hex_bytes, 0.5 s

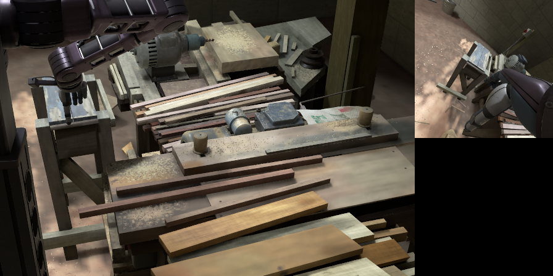R -337 784 1361, 0 100 0, -12 0 99, 81, tips 13 -10 103, 18 89 104, 3 90 105, -11 90 102, -24 88 86. Camera 1506, 1 53 85, 100 -2 0

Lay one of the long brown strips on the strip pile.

8047F7589800800800000800800800800800800800800800800800800800800800
